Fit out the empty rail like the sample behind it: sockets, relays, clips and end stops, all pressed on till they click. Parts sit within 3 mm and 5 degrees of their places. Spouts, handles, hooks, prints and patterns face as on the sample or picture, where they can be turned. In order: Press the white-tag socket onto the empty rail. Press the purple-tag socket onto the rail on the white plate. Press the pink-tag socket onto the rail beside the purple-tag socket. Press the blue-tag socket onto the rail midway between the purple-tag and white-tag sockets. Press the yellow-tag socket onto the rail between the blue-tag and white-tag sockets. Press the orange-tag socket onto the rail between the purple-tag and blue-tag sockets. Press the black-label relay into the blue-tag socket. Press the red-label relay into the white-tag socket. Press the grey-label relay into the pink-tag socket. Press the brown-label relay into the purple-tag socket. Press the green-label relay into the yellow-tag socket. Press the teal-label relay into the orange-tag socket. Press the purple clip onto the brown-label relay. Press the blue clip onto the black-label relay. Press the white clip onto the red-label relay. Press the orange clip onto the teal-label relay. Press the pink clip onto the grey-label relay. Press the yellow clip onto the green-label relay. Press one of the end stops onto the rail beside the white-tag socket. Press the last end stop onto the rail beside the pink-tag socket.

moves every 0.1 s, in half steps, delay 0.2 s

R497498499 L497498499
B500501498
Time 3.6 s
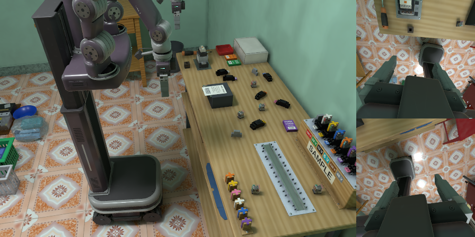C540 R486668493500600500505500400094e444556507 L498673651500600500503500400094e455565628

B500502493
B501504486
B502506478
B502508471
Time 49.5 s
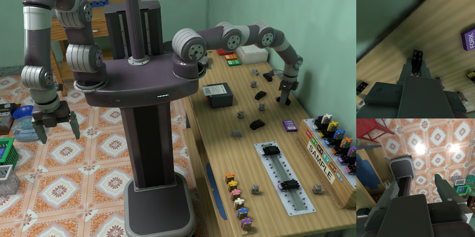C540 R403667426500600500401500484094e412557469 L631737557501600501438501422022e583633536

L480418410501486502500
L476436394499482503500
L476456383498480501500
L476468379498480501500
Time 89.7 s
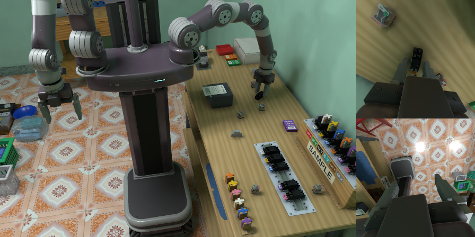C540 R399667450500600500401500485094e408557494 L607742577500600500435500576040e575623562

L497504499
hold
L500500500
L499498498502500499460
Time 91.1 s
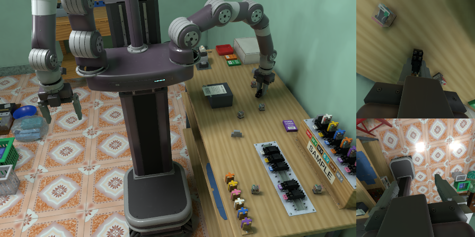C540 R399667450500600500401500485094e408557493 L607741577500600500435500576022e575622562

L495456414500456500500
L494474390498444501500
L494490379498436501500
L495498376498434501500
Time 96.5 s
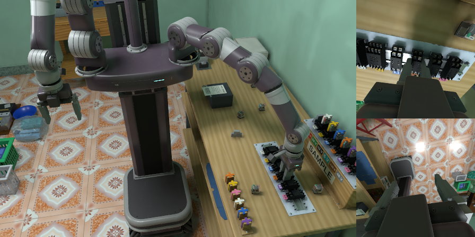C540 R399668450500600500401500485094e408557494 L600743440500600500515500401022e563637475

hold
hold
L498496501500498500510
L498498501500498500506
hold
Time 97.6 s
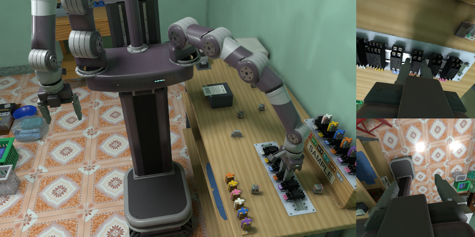C540 R399667450500600500401500485094e408557494 L600743440500600500516500401028e563636475

L496450506
L495444513
L487452542501496502500
L479466572501492502511
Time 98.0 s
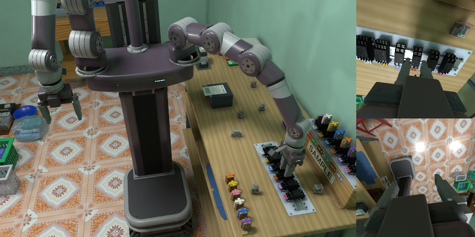C540 R399668450500600500401500485094e408557494 L600735440500600500516500401028e564629474

L471480598500488500500
L467490613500486500500
L464494621501486502500
L463496624503486501500
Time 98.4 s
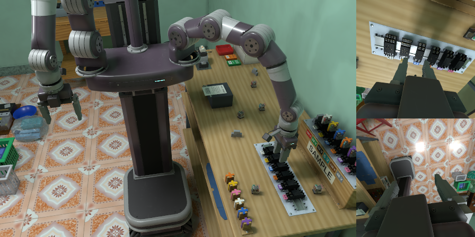C540 R399668450500600500401500485094e408557494 L595729457500600499522499402039e565614480

L465496623503484501500
L464498621503484501500
L463498622501486502500
L465496623500486500500
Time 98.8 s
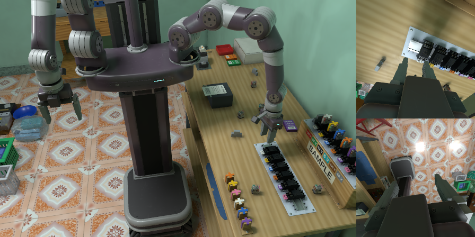C540 R399668450500600500401500485094e408557494 L588728482500600500533500406039e568605492

L466496625502484499500
Re501500502 L465496623503484501500e499492591
Re501498502 L465496623503486501500e479496601
L468496619500486500500
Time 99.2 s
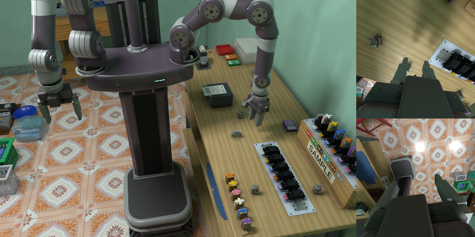C540 R399667450500600500401500485094e408557494 L582727505500600500542500409039e571600509

L472500604502488499500
L479508585503490501500
L489518556
L498524528503496501500
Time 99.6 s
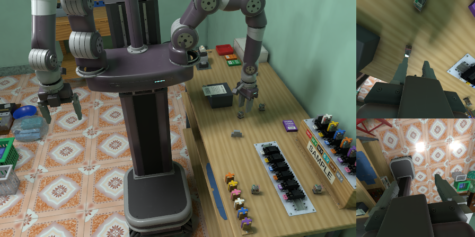C540 R399667450500600500401500485094e408557494 L575727529500600499550499414039e567600530

L501516511
L501504502
hold
hold
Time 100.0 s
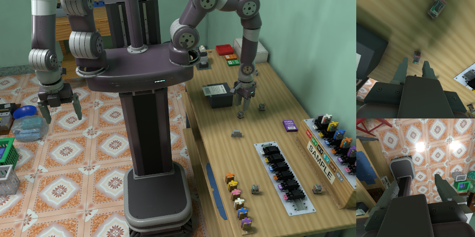C540 R399667450500600500401500485094e408557494 L573732537500600500553500415039e564604536

L499504498500504500500
L498512496500506500500
L497518495499506498500
L498522496499506498500
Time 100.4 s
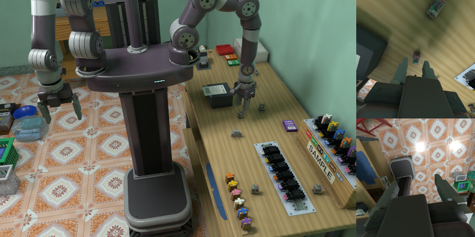C540 R399667450500600500401500485094e408557494 L573732537500600500552500414039e564605536

L498528496
L499532498
L500528500
L498520501
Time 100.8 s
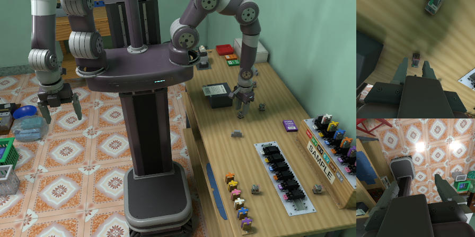C540 R399667450500600500401500485094e408557494 L573738536500600500549500413039e564610535

L498512501
L500504500
hold
hold
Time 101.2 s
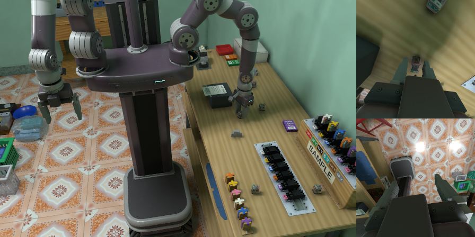C540 R399667450500600500401500485094e408557494 L573742536500600500549500413039e564615535

L500500500500500500461
hold
hold
hold
hold
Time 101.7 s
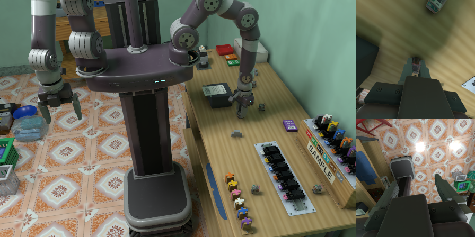C540 R399667450500600500401500485094e408557494 L573743536500600500549500413020e564615535

hold
L498482501
L497466499
L500456491
L505454478500502500500
L515460447498508501500
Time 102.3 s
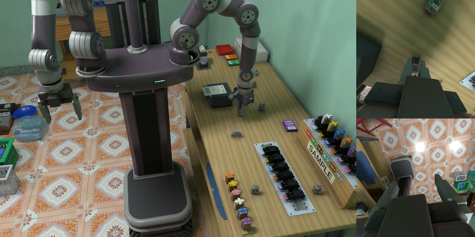C540 R399667450500600500401500485094e408557494 L573739536500600500549500413020e564612535

L521472415498512501500
L529482393500512500500
Re500502500 L530490391500512500500e539490404
Re500504500 L521494408498512501500e544494420
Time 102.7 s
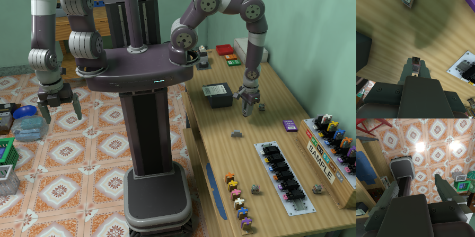C540 R399667450500600499401500485094e408557494 L578730522500600500544500410020e567604526

L514498431497510499500
L513498443499508498500
L513496447500506500500
L511494448500506500500
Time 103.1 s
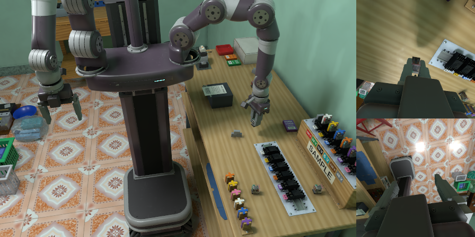C540 R399668450500600500401500485094e408557494 L583729506500600500537500407020e572602509

L510494451498506501500
L511496453498506501500
L513494454497506499500
L513494452497506499500
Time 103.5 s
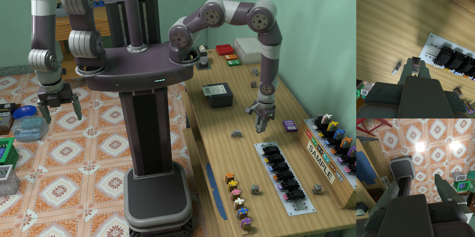C540 R399668450500600500401500485094e408557494 L586728493500600500532500405020e571602501

L519492429500510500500
L529490402500512500500
L534488389500514500500
L534490389497514499500
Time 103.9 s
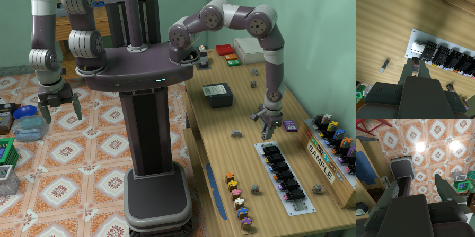C540 R399667450500600500401500485094e408557494 L589728482500600500527500404020e569603493

L529494402497514499500
L524500420497510499500
L515512448499506498500
L508522474
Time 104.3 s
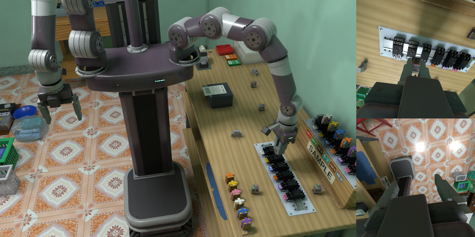C540 R399668450500600500401500485094e408557494 L596726459500600500518500402020e566610482

L504516494
L500504500
hold
hold
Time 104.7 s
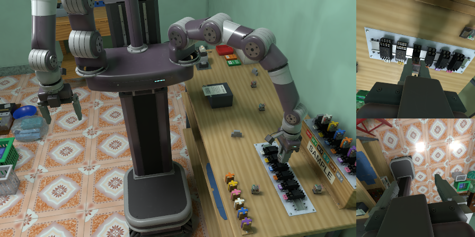C540 R399667450500600500401500485094e408557494 L599730451500600500515500401020e566617479

L497510504500502500500
L497520504
L497520504
L498512501
L498504501
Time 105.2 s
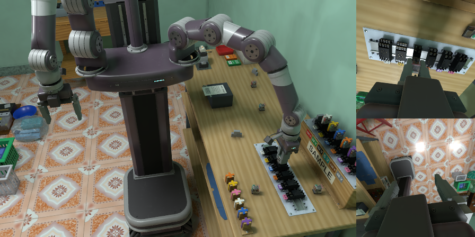C540 R399668450500600500401500485094e408557494 L598732452500600500514500401020e566619479

L501500502
hold
L503502501
L504502500
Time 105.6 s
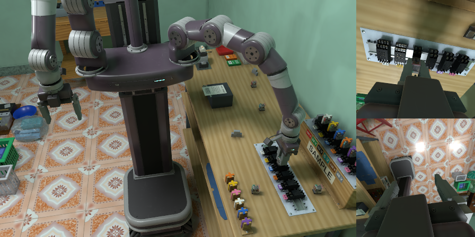C540 R399667450500600500401500485094e408557494 L598734452500600500514500401020e566621479

hold
L499500503
L496500502
hold
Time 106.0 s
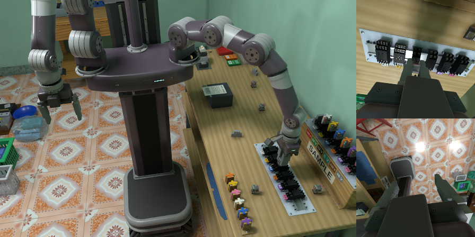C540 R399668450500600500401500485094e408557494 L599735451500600500514500401020e566622479

hold
hold
L499504503
L499508503
L499514503
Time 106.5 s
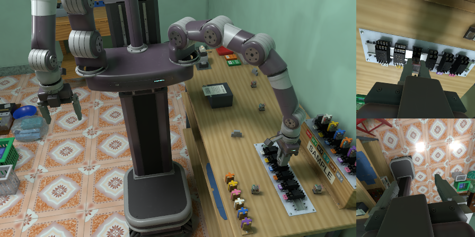C540 R399668450500600500401500485094e408557494 L599735451500600500514500401020e566621479

L499520503
L499524503
L497528504
hold
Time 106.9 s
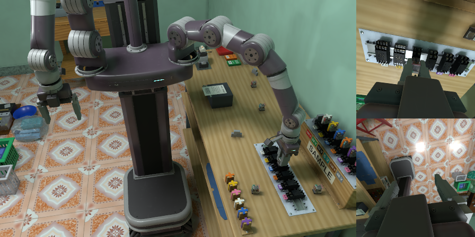C540 R398668450500600500401500485094e408557494 L599735451501600500514500401020e566622479

hold
L499518503
L499508503
L499502503
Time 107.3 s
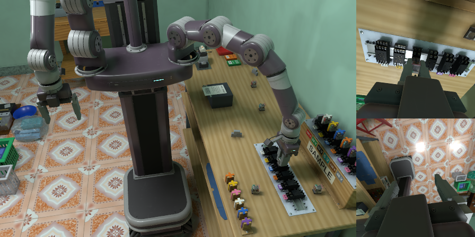C540 R398668450500600500401500485094e408557494 L599735451501600500514500401020e566623479

L499496503
hold
hold
L499496503500502500510
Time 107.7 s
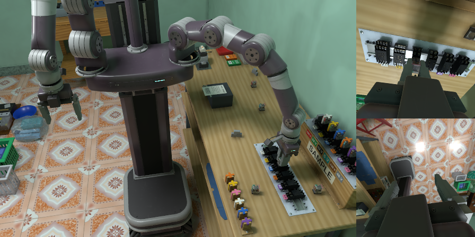C540 R399668450500600500401500485094e408557494 L599735451500600500514500401020e566622479

L499498503
hold
hold
hold
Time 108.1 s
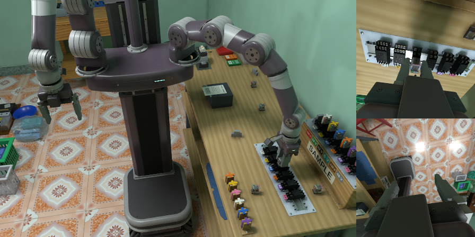C540 R399667450500600500401500485094e408557494 L599735451500600500513500401030e566622479

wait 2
L496484502
L496466502
L498452505
L499446512
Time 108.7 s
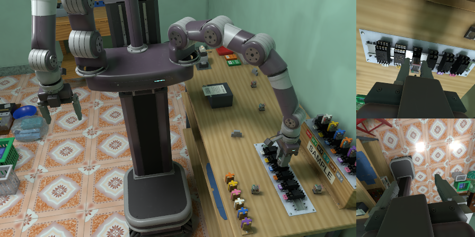C540 R399667450500600500401500485094e408557494 L599734452500600500513500401030e566621479

L500454538
L499470569500498500509
L500486598
L499496615501500502500
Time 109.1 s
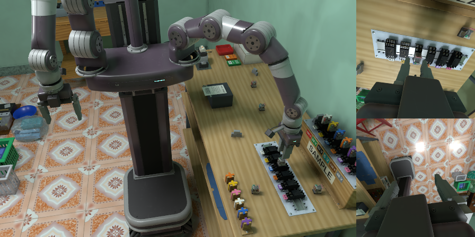C540 R399668450500600500401500485094e408557494 L599725453501600500513500401030e566610481

L500500622
L500502622
L500504622
L498504623
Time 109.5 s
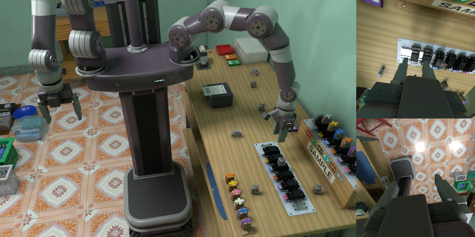C540 R399667450500600500401500485094e408557494 L599723478500600499514499401039e570603494

L499504624
L501502623
L501502623
L501504623
